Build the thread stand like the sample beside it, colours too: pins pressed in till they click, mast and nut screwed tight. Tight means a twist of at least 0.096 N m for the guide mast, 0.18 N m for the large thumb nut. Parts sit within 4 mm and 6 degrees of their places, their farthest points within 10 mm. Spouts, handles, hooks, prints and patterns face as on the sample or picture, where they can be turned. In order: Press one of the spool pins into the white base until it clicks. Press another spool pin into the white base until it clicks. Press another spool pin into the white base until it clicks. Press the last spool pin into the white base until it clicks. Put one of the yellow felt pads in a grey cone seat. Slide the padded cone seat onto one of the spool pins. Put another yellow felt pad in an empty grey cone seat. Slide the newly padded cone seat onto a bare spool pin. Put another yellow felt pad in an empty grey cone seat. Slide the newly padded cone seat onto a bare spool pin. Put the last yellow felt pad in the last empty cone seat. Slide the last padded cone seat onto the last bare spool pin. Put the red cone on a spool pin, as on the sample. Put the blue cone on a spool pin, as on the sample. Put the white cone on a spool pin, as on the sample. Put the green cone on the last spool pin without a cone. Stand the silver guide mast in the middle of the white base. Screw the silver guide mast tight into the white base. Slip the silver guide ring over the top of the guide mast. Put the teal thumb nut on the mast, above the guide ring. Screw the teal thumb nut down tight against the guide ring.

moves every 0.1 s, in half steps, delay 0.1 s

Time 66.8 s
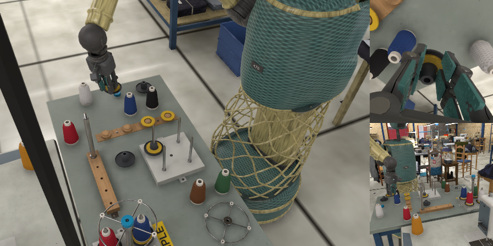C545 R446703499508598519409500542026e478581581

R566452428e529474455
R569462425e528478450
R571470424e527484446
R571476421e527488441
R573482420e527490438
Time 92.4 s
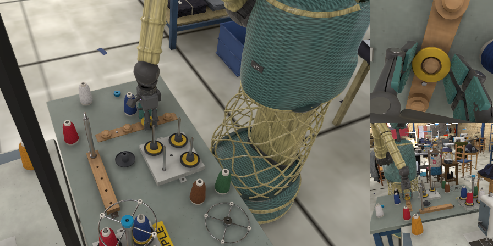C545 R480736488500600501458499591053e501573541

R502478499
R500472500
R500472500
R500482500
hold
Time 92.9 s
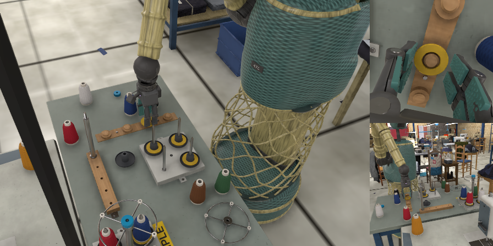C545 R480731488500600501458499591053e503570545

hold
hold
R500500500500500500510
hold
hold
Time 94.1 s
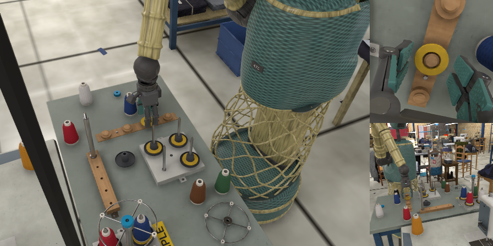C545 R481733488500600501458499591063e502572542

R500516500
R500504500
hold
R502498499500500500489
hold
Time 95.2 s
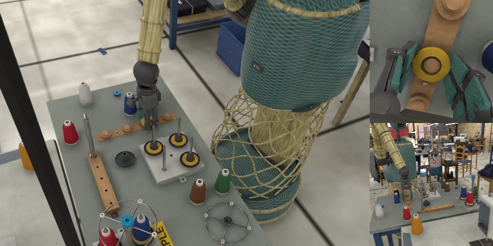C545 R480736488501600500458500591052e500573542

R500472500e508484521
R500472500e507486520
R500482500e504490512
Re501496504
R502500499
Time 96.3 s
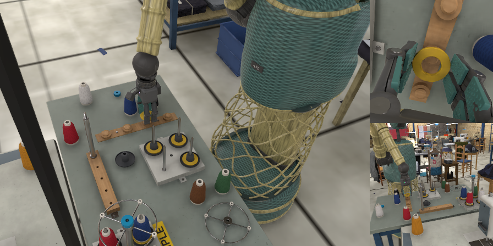C545 R480726487500600500458500591052e503568550

R476432436500490500500e497496517
R472438424500488500500e493506500
R471448415500486500500e487514485
R470458411500486500500e483522473
R468474407500484500500e479534461
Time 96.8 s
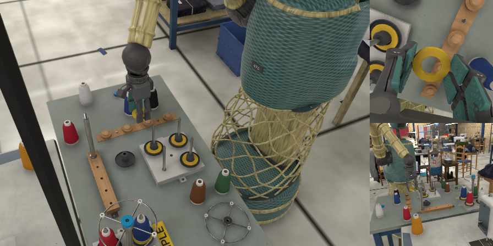C545 R473709467500600500448500585052e501569549

R467494406498484501500e477544450
R468524412498486501500e471554439
R474550423498488501500e470560435
R481574447498492501500e474560440
R489584468498494501500e479554451
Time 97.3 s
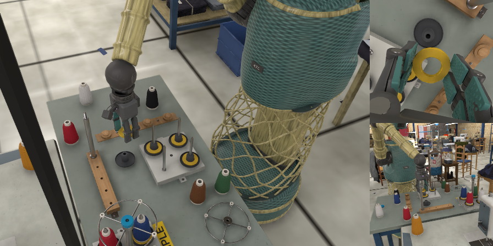C545 R465714445500600501437500578052e494584533

R496570488e484540467
R498546497
R501522502
hold
hold
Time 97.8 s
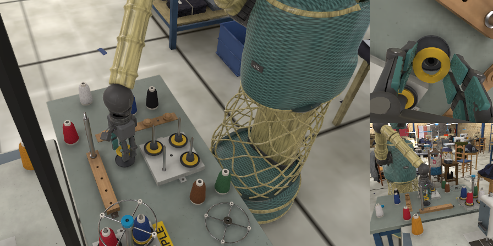C545 R464727442500600500436500577052e491590528

R500500500
R500502500
R499514498
R499524498
R500526500
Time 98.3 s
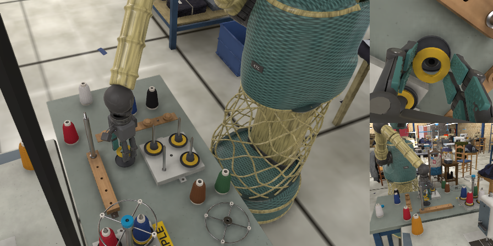C545 R464729442500600500436500577052e491592527

R500518500
R500508500
hold
hold
R500500500500500500510
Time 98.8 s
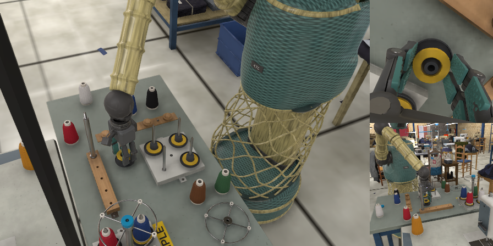C545 R464732442500600500436500577052e490593526

hold
hold
hold
hold
hold
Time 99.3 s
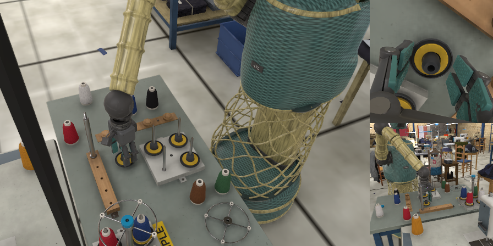C545 R464732442500600500436500577062e490593526

R498498497505500496500
R494498495509500491500
R487502489514500485500
R483506487518500480500
R486508488514500482500
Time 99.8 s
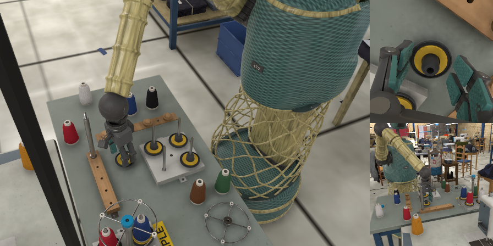C545 R462732440508599508436499577062e485601523

R491506491509500489500
R498502497505500494500
hold
hold
R500500500498500501461
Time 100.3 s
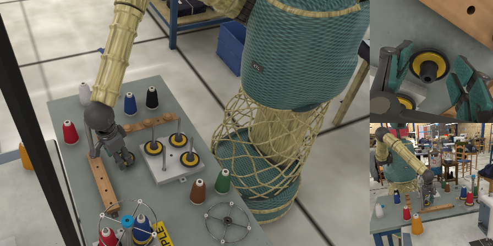C545 R460733439516598514436499577062e483606522

hold
R500498500
hold
hold
R500500500
R500500500500500500496
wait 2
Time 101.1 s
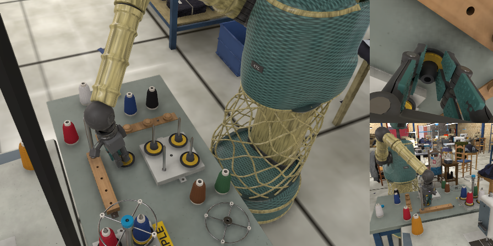C545 R460733439516598514436499577026e483606522

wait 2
R500496500
R502488499
R509462496
R520436490e515468511
R533416484e524456512
R545406480e531450509
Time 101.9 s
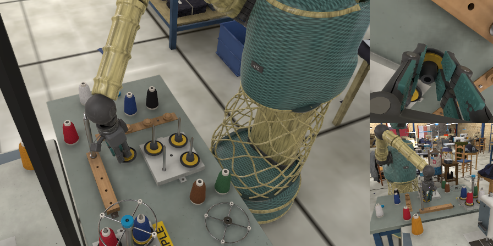C545 R464721437515598513436500577026e487599524

R550404477
R552406477
R551408475
R548416478
R539436482
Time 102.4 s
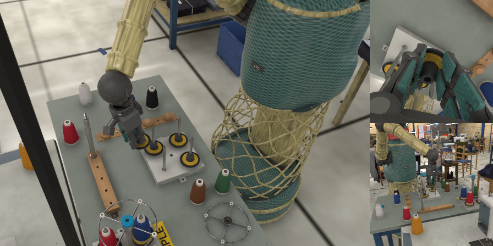C545 R477696430515598514436499577026e498586525

R523458488e512486503
R511482495
hold
hold
hold
R510498497
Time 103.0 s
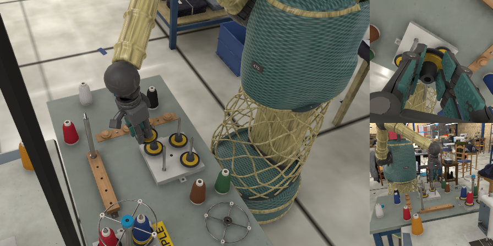C545 R480691429516598514436499577026e500584526

R525498494
R549502489
R564510486
R555520487
R536530491
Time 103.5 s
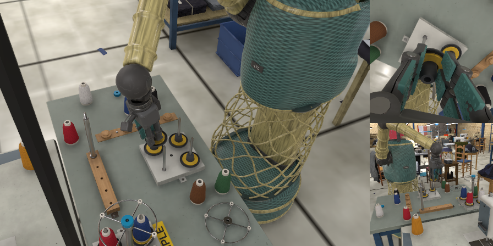C545 R491692427515598514436499577026e505582523

R516530496
R506530501
R501534502
R501546502e486522488
R500564500e484530482
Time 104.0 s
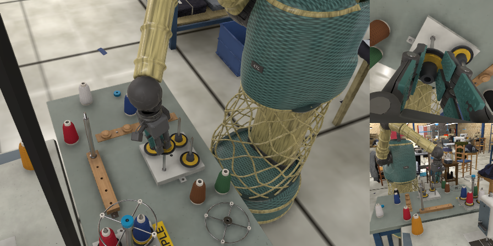C545 R495701426516598514436499577026e504585519

R498578501e484536474
R501580502e486536473
R501578502e488536474
R501564502e491532477
R501546502e494524485
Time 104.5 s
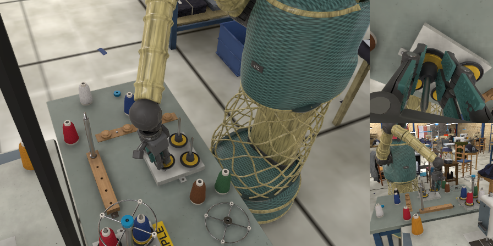C545 R494722426516598514436499577026e500595513

R501528502e495516489
R500518500
R500508500
hold
hold
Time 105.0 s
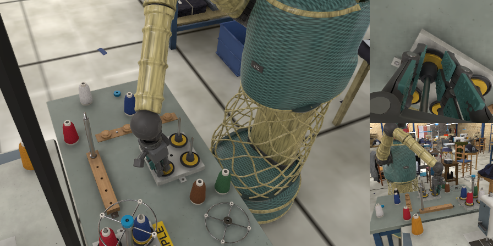C545 R495728426516598514436499577026e499597511

R500500500500500500518
hold
hold
hold
hold
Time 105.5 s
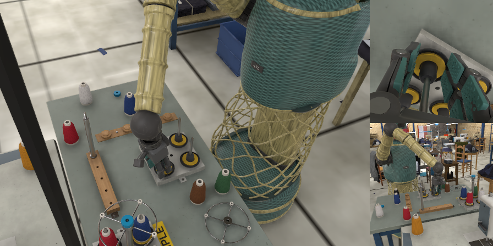C545 R494728426516598514436499577044e499597511

hold
R501488502
R501474502
R502450499
R500430497
R500416500
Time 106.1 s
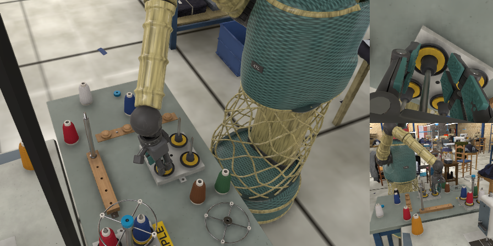C545 R495720426516598514436499577044e501592514

R498410501e511462532
R486404505e507462537
R468404513501500502500e503462542
R446410524498500504500
R430422533
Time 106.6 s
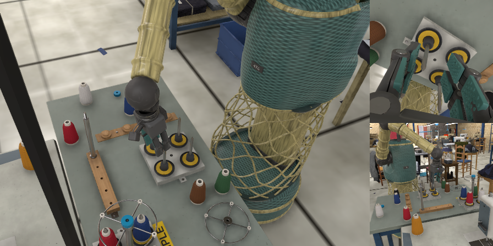C545 R490695428514598513436499577044e503581525

R416434538497500502500
R410444540496500505500
R409450541496500508500e475490550
R406456543497500507500e471496548
R401466544496500505500
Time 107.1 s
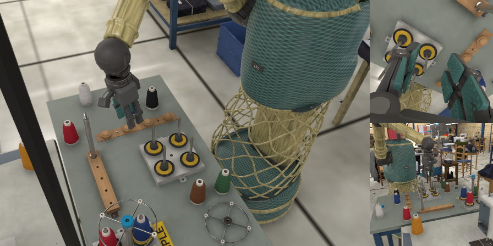C545 R467679439510599509436499577044e497577540

R400474545495498506500
R400482545495498506500
R398488546495500506500
R398504546496500508500e465520533
R400518545496500508500e461526531
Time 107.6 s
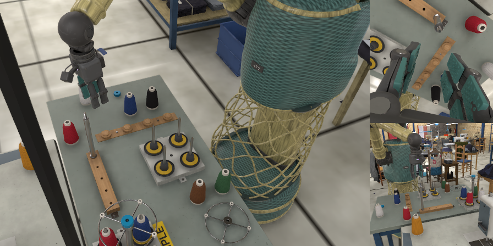C545 R439674451505600505436500576044e488580550

R406536543496500505500e460530524
R415554539496500505500e460534516
R431576530497500507500e463538510
R449594525e464542501
R469602515498500504500e468542493
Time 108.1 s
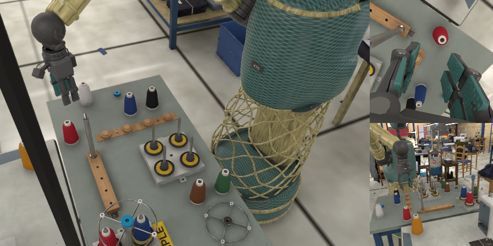C545 R416688462501600502435499576044e477590554

R483602507e475540489
R495578504e482532488
R500550500
R502522499
R503506500
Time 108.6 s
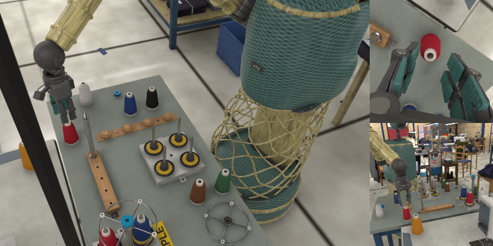C545 R412709463500600501435499576044e472598552

hold
hold
R500516497
R502534496500502500500
R502538496
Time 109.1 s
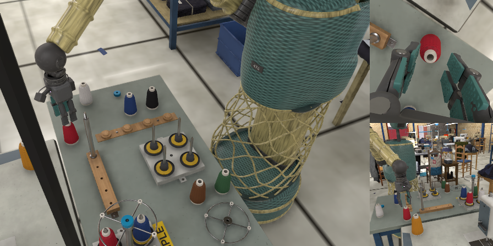C545 R413711463499600501436499576044e472599551

R502528499
R502512499
hold
hold
R500500500500500500472
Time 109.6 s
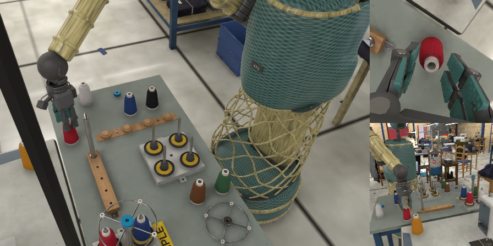C545 R413716463499600501436499577044e471601550

hold
hold
hold
R503500500500500500496
hold
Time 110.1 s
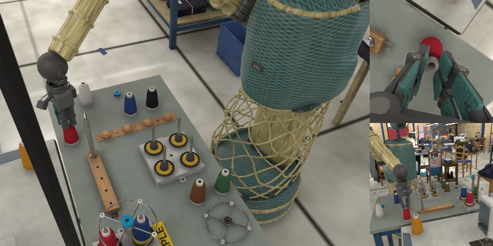C545 R413716463499600501436499577018e471601550

hold
hold
R500496500
R502488499
R508462497
R519436496
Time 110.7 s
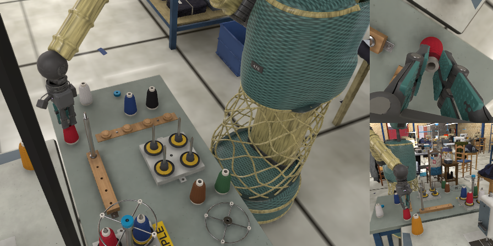C545 R413713463500600501436499577018e472599550

R545422490e527452517
R569424487
R583432485
R590438482
R595444481500500497500
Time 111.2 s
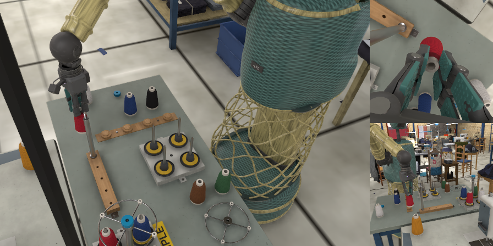C545 R431694459499600500436499577018e483583553

R598450481
R599454480e545456504
R601456479e545458504
R602460481
R600462482
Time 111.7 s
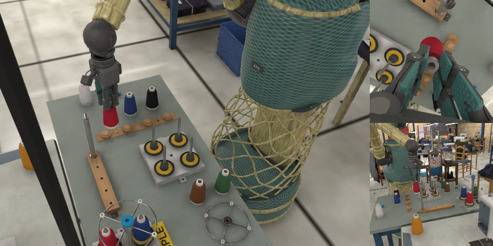C545 R458682454499600501436499577018e497571554

R599464480
R595468481
R574476486
R546484492
R519494496
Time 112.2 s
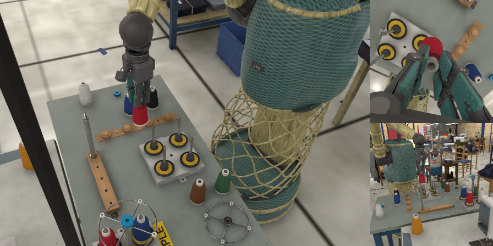C545 R480675451499600501436499577018e509562553

hold
hold
R502498499
Re494502505
hold
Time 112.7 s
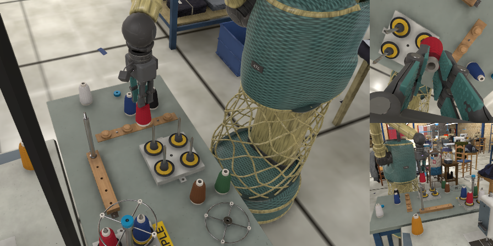C545 R480675450500600501436499577018e509563553

R508500501
R524500502
R537506503
R540520504
R530530503
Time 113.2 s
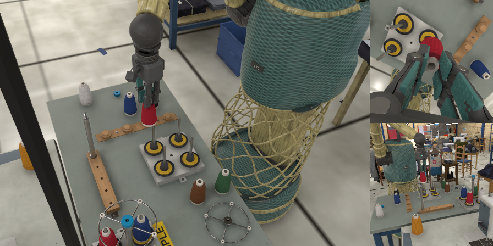C545 R487677451500600501436499577018e511561552

R514532502
R503538500
R500552500
R500570500e483522470
R500584500e480528462
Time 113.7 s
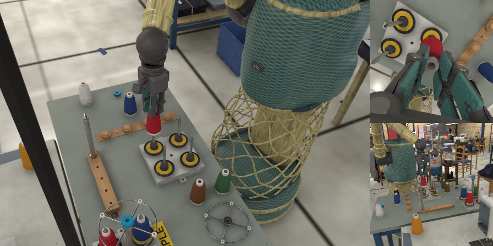C545 R488690451500600501436499577018e509564547

R500582500e483528463
R500568500e487524468
R501548502e491518477
R500530500e496512484
R500516500e497506490
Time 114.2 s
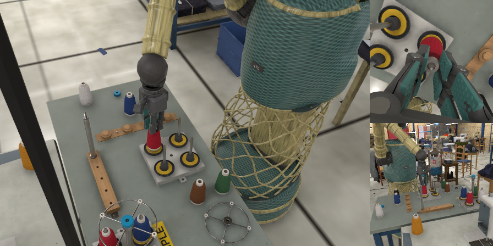C545 R488707451500600501436499577018e506570539

R500506500e499502496
Re500502500
hold
hold
R500500500501500502527
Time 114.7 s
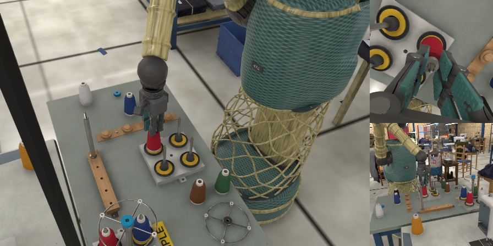C545 R488707451500600501436500577018e506570539

hold
hold
R500500500
hold
hold
hold
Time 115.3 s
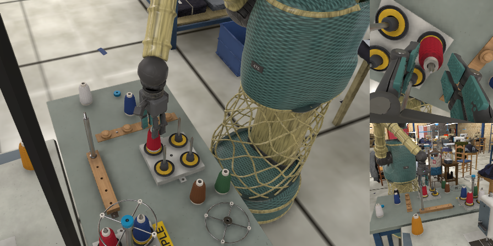C545 R488707451499600501436499577045e507570538

hold
R500488500
R500474503
R495458511
R487448527
R473456554e488478568
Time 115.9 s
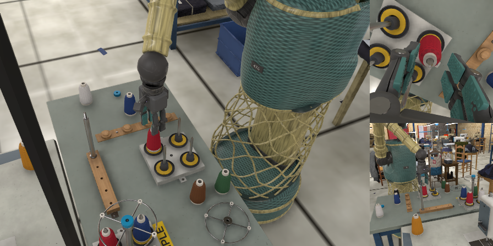C545 R487701453499600501436499577045e508566544

R461472580
R453488593
R455496594
R455506594e477496578
R452512594e475500575
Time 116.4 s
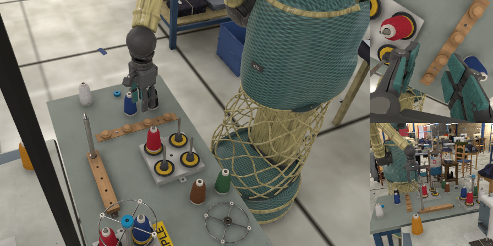C545 R476696475499600501436499577045e502563566

R452520594
R455524589
R461534582
R464542573
R476540549e476516522
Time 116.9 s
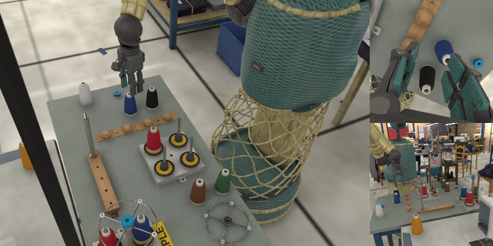C545 R464703499500600500436500577045e497565581

R489532523e482514506
R496518508e492506496
Re499500496
hold
hold
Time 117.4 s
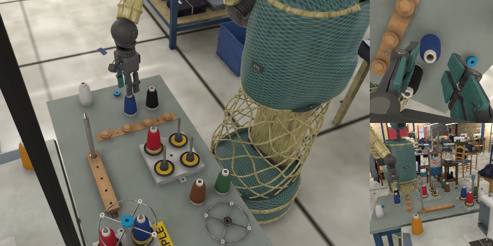C545 R462709504500600501436499577045e494566582

R502518496
R504534495499500498500
R503536498
R501528502
R501514502
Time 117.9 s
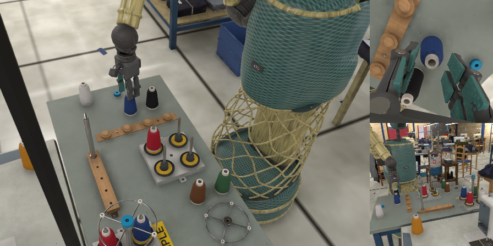C545 R462715504500600500436500577045e491569578

R502504499
hold
R500500500500500500470
hold
hold
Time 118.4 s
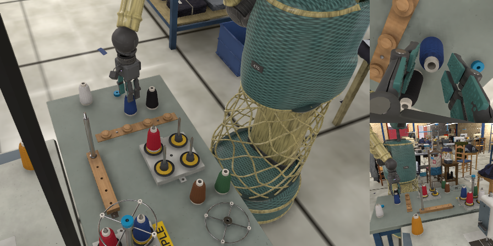C545 R462716504500600500436500577037e491569578

hold
hold
hold
R502500499500500500496
hold
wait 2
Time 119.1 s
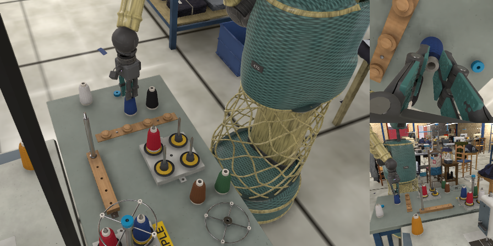C545 R462716504500600500436500577018e491569578

hold
R500496500
R502488499
R512466489
R524444478
R539430462
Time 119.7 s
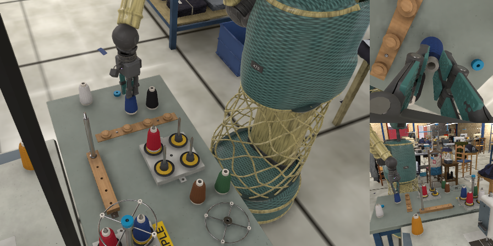C545 R464710501500600500436500577018e495566579

R553428450e541470495
R560432440e541472488
R563436437e539476482
R563438437
R566442438
